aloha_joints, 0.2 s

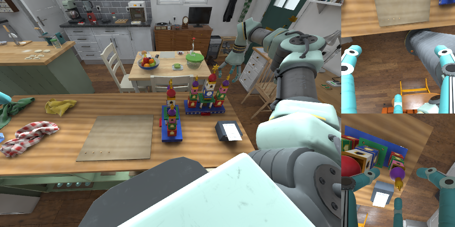R joints 111 59 -122 47 -109 103 -104, 512 -636 285, 1 -8 -100, -55 -83 6, 79, tips 0 -47 147, 42 24 146, -41 24 147. L joints 136 49 -94 104 -109 144 -85, 371 259 532, 0 0 -100, 0 -100 0, 142, tips 0 82 147, 71 -41 147, -71 -41 147. Torso joints 500. Base. Head -26 49. Camera 96 -35 671, 58 -28 -76, -44 -90 0
[2.376, 0.850, -1.644, 1.815, -1.897, 2.515, -1.491, 1.00, 0.000, 0.082, 0.147, 0.071, -0.041, 0.147, -0.071, -0.041, 0.147, 1.944, 1.025, -2.136, 0.820, -1.900, 1.801, -1.813, 0.56, 0.000, -0.047, 0.147, 0.042, 0.024, 0.146, -0.041, 0.024, 0.147, 0.500, 0.000, 0.000, 0.000, -0.452, 0.862]

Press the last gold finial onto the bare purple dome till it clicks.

[2.376, 0.851, -1.644, 1.816, -1.897, 2.515, -1.491, 1.00, 0.000, 0.082, 0.147, 0.071, -0.041, 0.147, -0.071, -0.041, 0.147, 1.997, 1.022, -2.159, 0.807, -1.921, 1.852, -1.854, 0.56, 0.000, -0.048, 0.146, 0.042, 0.024, 0.146, -0.042, 0.024, 0.147, 0.500, 0.000, 0.000, 0.000, -0.450, 0.862]
